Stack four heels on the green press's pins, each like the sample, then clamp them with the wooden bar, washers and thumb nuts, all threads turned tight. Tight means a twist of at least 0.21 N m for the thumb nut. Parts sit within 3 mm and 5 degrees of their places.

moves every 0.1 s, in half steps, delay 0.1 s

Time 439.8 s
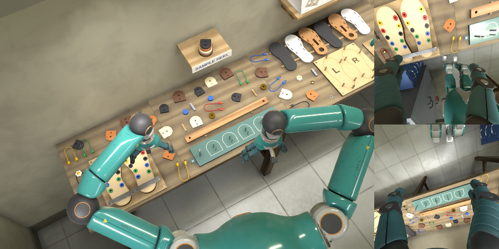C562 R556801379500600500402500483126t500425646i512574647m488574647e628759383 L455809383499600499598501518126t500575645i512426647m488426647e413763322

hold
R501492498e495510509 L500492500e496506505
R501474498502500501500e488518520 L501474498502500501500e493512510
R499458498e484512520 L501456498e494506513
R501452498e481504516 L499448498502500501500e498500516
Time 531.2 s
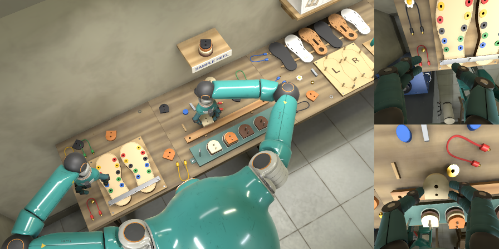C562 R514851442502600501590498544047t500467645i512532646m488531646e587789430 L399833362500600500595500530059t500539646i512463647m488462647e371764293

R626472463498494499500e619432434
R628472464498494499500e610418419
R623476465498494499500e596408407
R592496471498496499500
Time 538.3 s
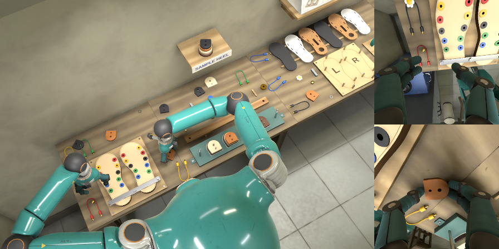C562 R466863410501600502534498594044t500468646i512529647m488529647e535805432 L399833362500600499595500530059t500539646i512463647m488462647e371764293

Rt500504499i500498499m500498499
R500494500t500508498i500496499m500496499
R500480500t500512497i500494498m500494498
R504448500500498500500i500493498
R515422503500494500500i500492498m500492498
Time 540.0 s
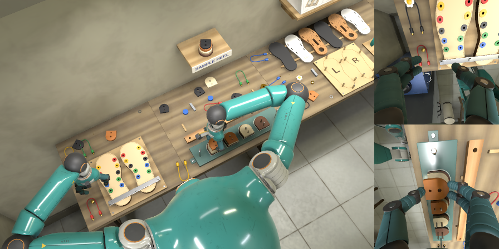C562 R514848413499600501454498589042t500469645i512529646m488529646e587789430 L399833362500600499595500530059t500539646i512463647m488462647e371764293

R500508500
hold
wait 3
R499502502
R498504503501500498500
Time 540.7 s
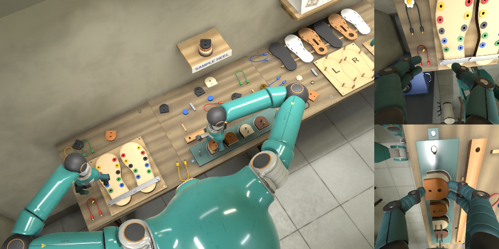C562 R514849413499600502454498589042t500469645i512529646m488529646e587790430 L399833362500600499595500530059t500539646i512463647m488462647e371764293

R498506503
R499504502
R502504501
R502504501
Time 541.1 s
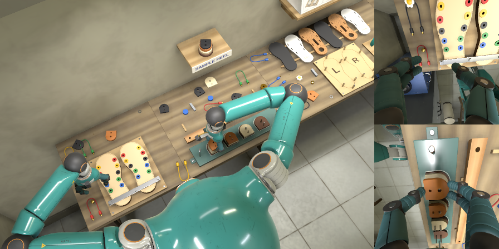C562 R514850413500600502454498589042t500469645i512529646m488529646e586791430 L399833362500600499595500530059t500539646i512463647m488462647e371764293

R500506500
R500508500
R500512500
R500514500
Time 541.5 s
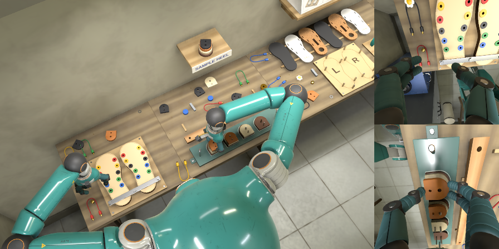C562 R514852414500600502454498589042t500469645i512529646m488529646e586792430 L399833362500600499595500530059t500539646i512463647m488462647e371764293

R500512500
R500510500t500508498i500494499m500494499
R500508500t500503500i500498500m500498500
R500506500t500499500i500501500m500501500
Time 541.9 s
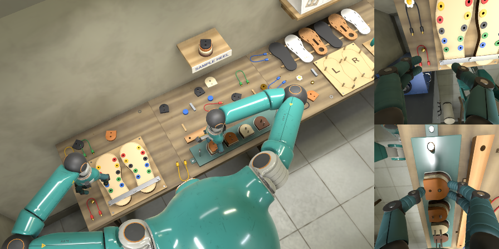C562 R514854414500600502454498589043t500469645i512529646m488529646e586793430 L399833362500600499595500530059t500539646i512463647m488462647e371764293

Rt500498500i500502500m500502500
Rt500497500i500503500m500503500
hold
hold
R500490500i500502500m500502500 L500488500500494500500t500497500i500503500m500503500
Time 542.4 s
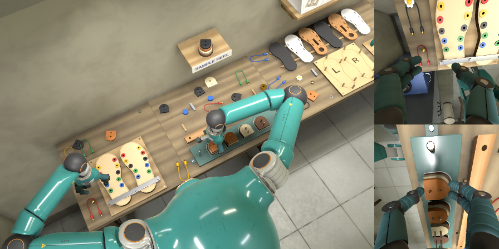C562 R514855414500600502454498589049t500466645i512532647m488532647e586793430 L399833362500600499595500530059t500539646i512463647m488462647e371764293

R502474501 L501474498500486500500t500496500
R511444512 L501454491500466500500t500498500
R525418528 L503442485500446500500t500497500i500503500m500503500
R552422553499500497500 L500446486500432500500t500500499i500501500m500501500
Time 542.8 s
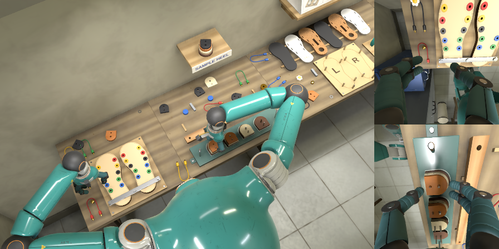C562 R516846415500600502454498589050t500466645i512533647m488533646e590785429 L399826361500600500588500548054t500536646i512465647m488465647e372762291

R571440574 L495462492498426499500t500500499
R567448577498500499500 L491476503498422499500t500501500i500499500
R551454564 L483486515498422499500
R528478542 L475496527500422500500
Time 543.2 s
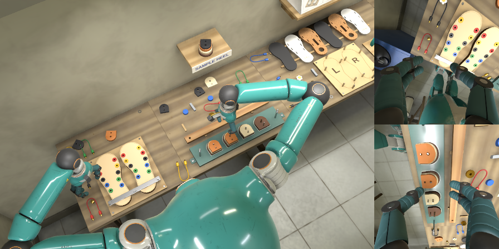C562 R529832430500600501454499589050t500466645i512533647m488533646e604774419 L397818360500600499549500587053t500536645i512466647m488466647e372761290

R510504521499500497500 L471504538500422500500e497500531
R503510507 L466510552498424499500
L463512562498426499500
R500502500 L458518568500430500500
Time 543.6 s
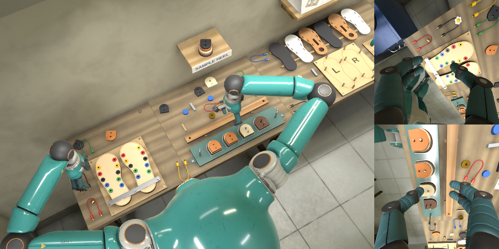C562 R532831434501600500454500589051t500466645i512533647m488533646e604773419 L391819370502600499493501600053t500536645i512465647m488466647e371762299

L457522574500432500500
L454526582500436500500
L454530587499438502500
L451534590499442502500e511522583
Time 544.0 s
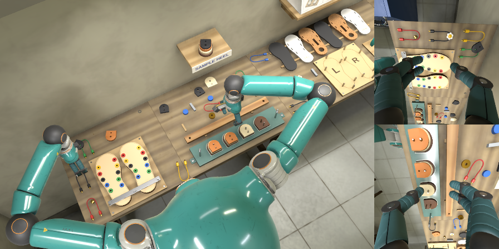C562 R532832434501600501454500589051t500466645i512533647m488533646e604774419 L381824387502600499445502584053t500536645i512465647m488466647e371767315

L450540592500446500500e517522587
L452546593500448500500
L453554591501450503500
L456570586501456503500
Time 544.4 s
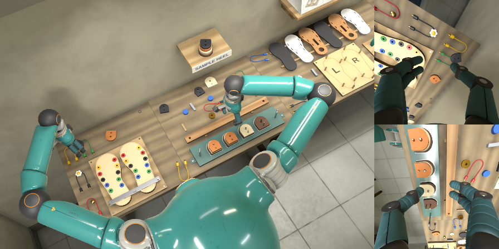C562 R532831434501600501454500589051t500466645i512533647m488533646e604773419 L370834407503600498416504554053t500536645i512465647m488466647e376773336

L461578575502464501500
L474576552502480501500
L485564531
L491544513502500501500
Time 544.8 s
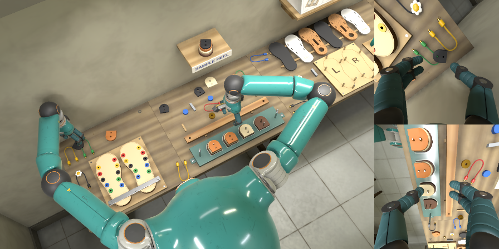C562 R532832434501600501454500589051t500466645i512533647m488533646e604773419 L363850420503600498406503534053t500536645i512465647m488466647e385784351

L497524505
hold
L500502500
hold
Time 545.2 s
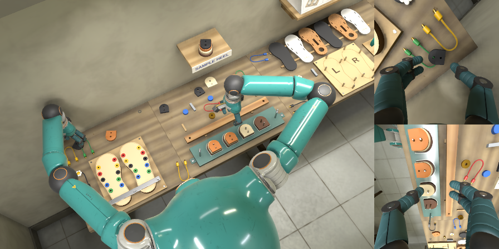C562 R532832434501600501454500589051t500466645i512533647m488533646e604773419 L363854422502600499406503535053t500536645i512465647m488466647e386786352

hold
hold
L500510500t500498500i500502500m500502500
L502522501499502502500t500494499i500504499m500504499
L502532501t500498500i500501500m500502500
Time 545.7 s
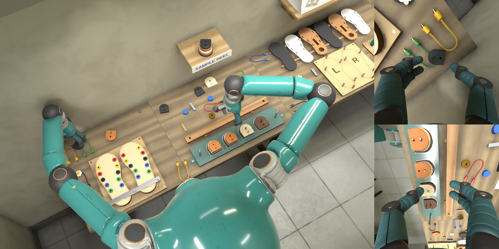C562 R532832434501600501454500589051t500466645i512533647m488533646e604773419 L363856421502600499406503535052t500535645i512466647m488466647e386787352

L500536500500502500500m500499500
L500534500m500499500
L500528500m500499500
L500518500t500501500
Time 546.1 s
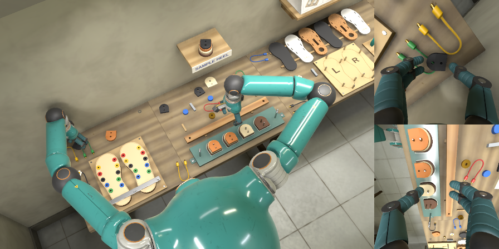C562 R532832434501600501454500589051t500466645i512533647m488533646e604773419 L363863421502600498407503536049t500533645i512467647m488467646e387791353

L502512501t500496500i500504500m500504500
L502508501t500495500i500505500m500505500
L500506500i500505500
Lt500495500i500505500m500505500
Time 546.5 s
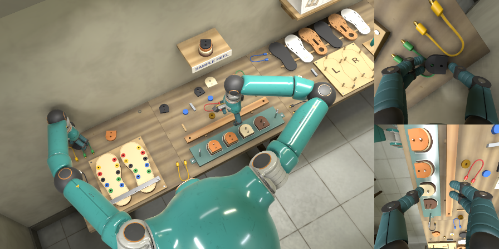C562 R532831434501600501454500589051t500466645i512533647m488533646e604773419 L363865422502600499407502536044t500531645i512470647m488470646e388791354

Lt500495500i500505500m500505500
Li500505500m500505500
Lt500499500i500505500m500499500
L501504498t500497499i500502499m500502499
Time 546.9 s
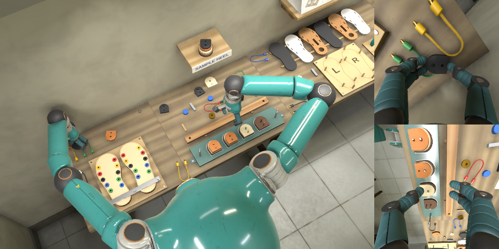C562 R532832434501600501454500589051t500466645i512533647m488533646e604773419 L363865422501600499407502536039t500530646i512474647m488474647e388791354

L501498498t500493498i500503499m500504499
L501492498t500489497i500505498m500507498
L500484500t500490498m500506499
L502480501i500507498
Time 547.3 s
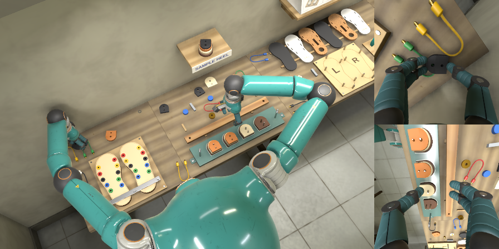C562 R532832434501600501454500589051t500466645i512533647m488533646e604773419 L363864421502600499407502536033t500526644i512476646m488476646e387791353

L502484501t500495499m500505499
L500490500t500495499i500506499m500506499
hold
Lt500494499
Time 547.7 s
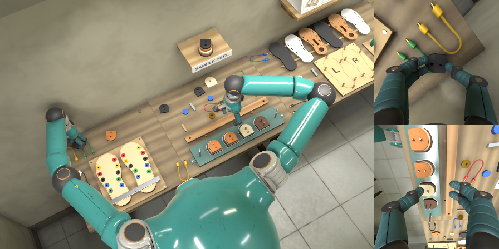C562 R532832434501600501454500589051t500466645i512533647m488533646e604773419 L363861422502600499407502536032t500526645i512476646m488476646e387789353

hold
Lt500493499i500506499m500506499
Lt500492498
Li500507498m500507498
L500498500t500492498i500508498
L500490500
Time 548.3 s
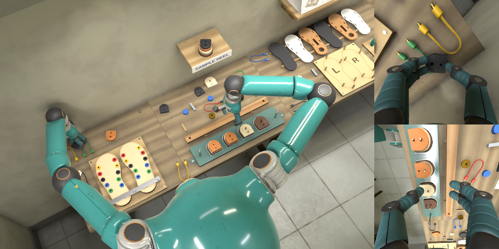C562 R532832434501600501454500589051t500466645i512533647m488533646e604773419 L363861422502600499407502536031t500525645i512476647m488477647e387789353

L501478498500502500500
L513448491500510500500
L528422482502522501500t500494499i500505499m500506499
L546410470503538502500t500496500i500504500m500504500
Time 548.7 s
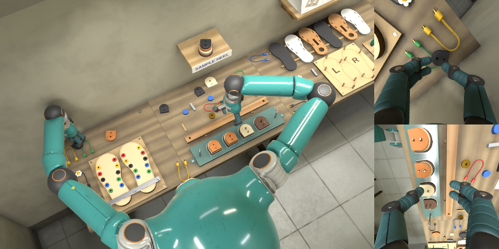C562 R532832434501600501454500589051t500466645i512533647m488533646e604773419 L366850420501600499410501544017t500518643i512484645m488483645e383783348

L559418460502550501500t500500502i500501502m500501502
L543450473503536499500t500500502i500501502m500501502
L515486491501512498500t500499501i500502501m500502501
L502502501t500497500i500505500m500504500
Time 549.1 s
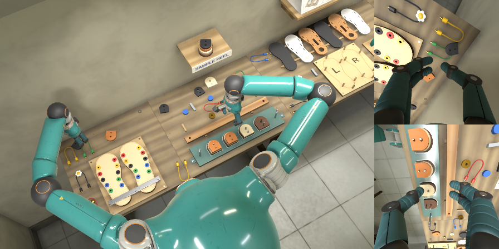C562 R532832434501600501454500589051t500466645i512533647m488533646e604773419 L374839414501600501423500564014t500516645i512485647m488485646e378776339

Lt500496500i500505500m500505500
Lt500496500i500505500m500504500
Lt500496500i500505500m500504500
Lt500496500i500505500m500505500
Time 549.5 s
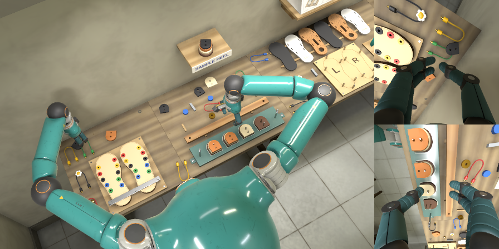C562 R532832434501600501454500589051t500466645i512533647m488533646e604773419 L374839415501600501423500564004t500512645i512491647m488490646e378776339

Li500505500
Lt500504503i500496502m500496502
Lt500525507i500475506m500477505
Lt500546506i500458506m500452505
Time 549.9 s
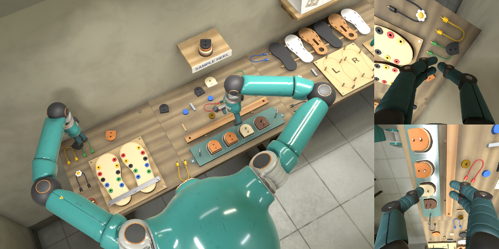C562 R532832434501600501454500589051t500466645i512533647m488533646e604773419 L374839415501600501423500564012t500516648i512488649m488487649e378776340

Lt500554499i500440498m500446500
Lt500539496m500462498
Lt500525494m500474495
Lt500512496i500487496m500485496
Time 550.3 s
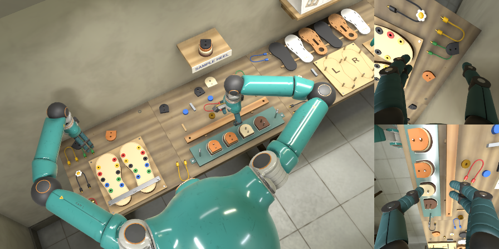C562 R532832434501600501454500589051t500466645i512533647m488533646e604773419 L374839415501600501423500564118t500569648i512432649m488435650e378776340

Lt500507497
Lt500500499i500500499m500498498
L500496500500502500500t500490499i500510499m500510499
L501492498500506500500t500488499i500511499m500511499
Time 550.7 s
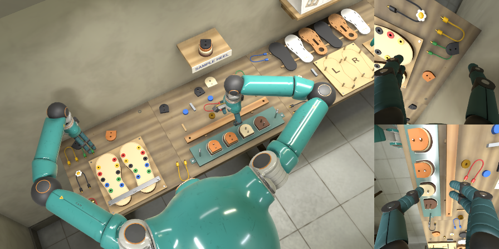C562 R532832434501600501454500589051t500466645i512533647m488533646e604773419 L374839415501600500423500564124t500571646i512430647m488430647e378776340

L500484496501512503500t500489499i500511499m500510499
L502480494501522506500t500492500i500511500m500510500
L502480489502532511500t500494500i500512500m500511500
L503486485505540515500t500495500i500513500m500512500
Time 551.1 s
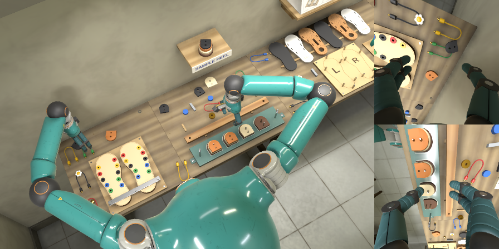C562 R532832434501600501454500589051t500466645i512533647m488533646e604773419 L374835413497600502435497576097t500559646i512445647m488444647e377773337

L500492486504544519500t500494500i500512499m500511500
L498498489503546521500t500493500i500512493m500511496
L494502494502546523500t500492500i500513488m500512491
L492506497499544523500t500492500i500511486m500513486
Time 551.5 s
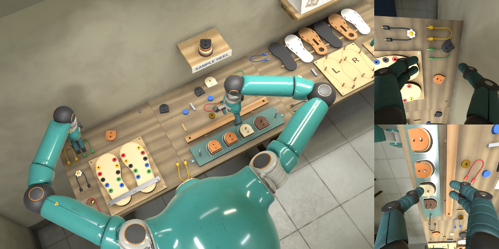C562 R532832434501600501454500589051t500466645i512533647m488533646e604773419 L373834411483598508466487593074t500551646i512462641m488459643e375772332

L489510502498544525500t500491496i500504493m500506491
L486512507497544527500t500491492i500502495m500503493
L482514512494542527500t500491489m500502496
L480516516493540526500t500493491i500501498
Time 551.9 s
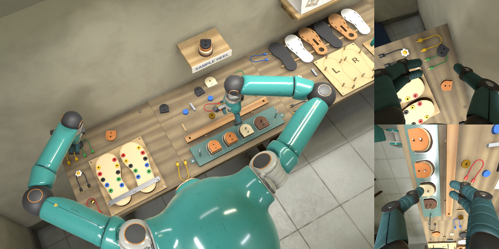C562 R532832434501600501454500589051t500466645i512533647m488533646e604773419 L370837412468594514501486599055t500539639i512467632m488467632e374772331

L480522520491540525500t500496494
L477528525490538527500t500497495
L474534526490536527500t500498498i500501500
L475540527489536524500t500499502i500502499m500502499e509512523
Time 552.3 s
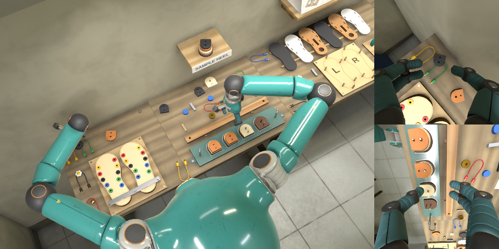C562 R532832434501600501454500589051t500466645i512533647m488533646e604773419 L365842418455587518532497595049t500534631i512468631m488468631e376775335

L477550525487532520500t500499500i500500499m500499500
L482556524488528518500t500500499i500499500m500499500
L487558516490522512500m500499500
L492548509493516507500t500500498
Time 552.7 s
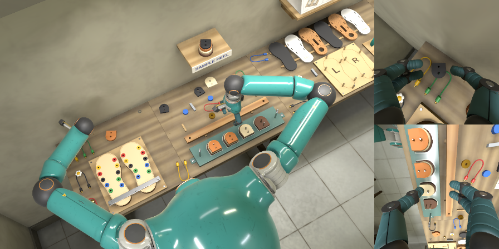C562 R532832434501600501454500589051t500466645i512533647m488533646e604773419 L361854423448583521551510585049t500534631i512468630m488468631e378780341

L495536504495508504500
L498524503498504503500
L499516502499504502500
L500510500
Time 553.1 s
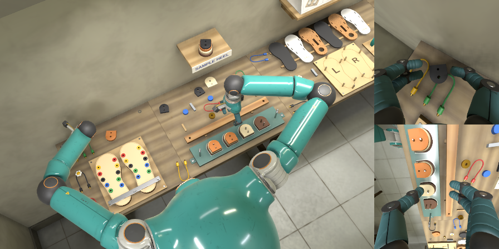C562 R532832434501600501454500589051t500466645i512533647m488533646e604773419 L360860423447582522555514582048t500533630i512468631m488468631e379783342

hold
L500500500
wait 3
L500512500
L502524501
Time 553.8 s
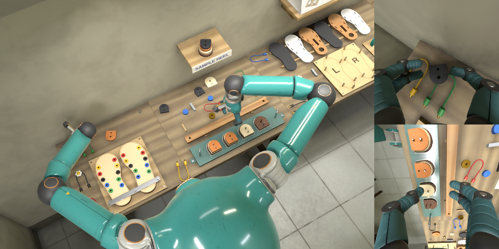C562 R532832434501600501454500589051t500466645i512533647m488533646e604773419 L360861423447582522555514582048t500533630i512468631m488468631e379784342

L502530501
L500530500
L501524498
L500514500
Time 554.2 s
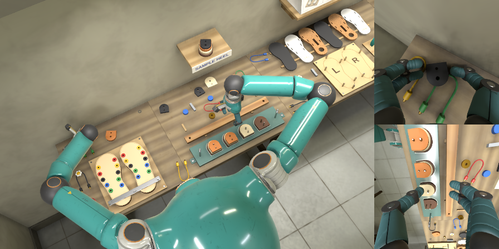C562 R532832434501600501454500589051t500466645i512533647m488533646e604773419 L360868423447582522555514582048t500533630i512468631m488468631e380787344

L500506500
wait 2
Lt500496500i500504500m500504500
Li500505500m500505500
Lt500496500i500505500m500505500
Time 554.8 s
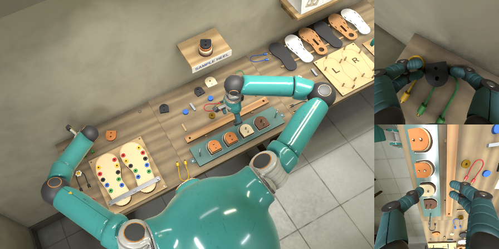C562 R532832434501600501454500589051t500466645i512533647m488533646e604773419 L360868424447582522555513582043t500531629i512470631m488471631e380788344

Lt500495500i500505500m500505500
Lt500497500i500501500m500501500
Lt500496499i500501499m500502499
hold
Li500501499m500503499
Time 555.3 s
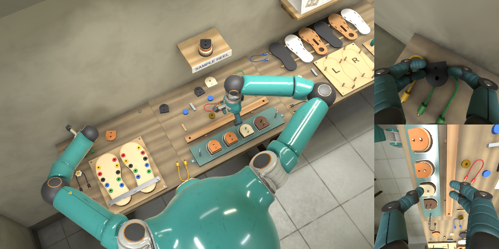C562 R532832434501600501454500589051t500466645i512533647m488533646e604773419 L360868423447582522555514582037t500527629i512474630m488472630e380788344

hold
Li500501500
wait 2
L500496500
L500488500
L499482502
L499480502
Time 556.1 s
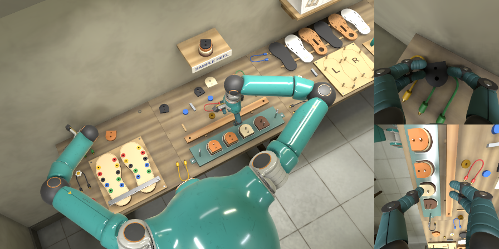C562 R532832434501600501454500589051t500466645i512533647m488533646e604773419 L360866423447582522555514582037t500527629i512475630m488472630e380787343

L500484500
L500490500
hold
hold
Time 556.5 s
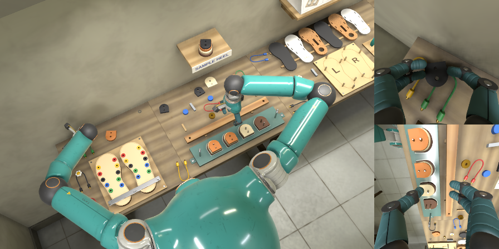C562 R532832434501600501454500589051t500466645i512533647m488533646e604773419 L360864423447582522555514582037t500527629i512475630m488472630e379785343

hold
L500490500
L504474500501498498500
L519442503507490497500
L537418505512478493500
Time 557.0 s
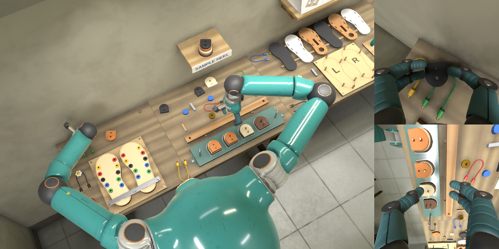C562 R532832434501600501454500589051t500466645i512533647m488533646e604773419 L361860423447582522554513583037t500527629i512475630m488472630e379782342

L561416509514468485500e509458513
L583430511513460480500
L599446512511456476500
L606460509507456474500
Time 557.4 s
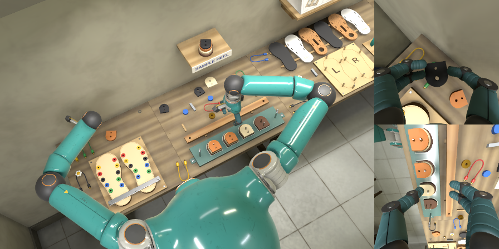C562 R532832434501600501454500589051t500466645i512533647m488533646e604773419 L376843425452586517531498595037t500527629i512475630m488472630e382775347

L610472507505454474500
L611478505499454476500
L612486503496454476500
L612490503496454476500
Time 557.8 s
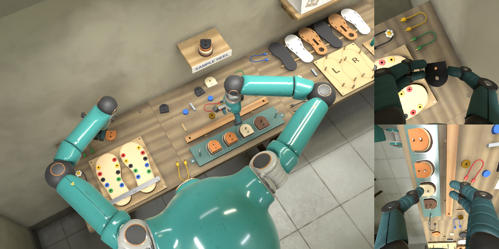C562 R532832434501600501454500589051t500466645i512533647m488533646e604773419 L400837426465594505496494600037t500527629i512475630m488472630e391775357

L611496498494454477500
L609500497491452477500
L612502496489452481500t500498500
L613504494488454482500
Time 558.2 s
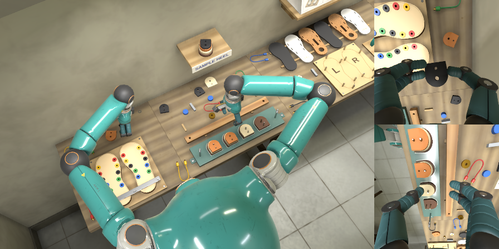C562 R532832434501600501454500589051t500466645i512533647m488533646e604773419 L425836426482598490461502592037t500527629i512475630m488472630e401778367

L612506492485454486500m500504499
L612510489483452486500t500497499i500501500
L610510488482454488500
L610512485480454490500
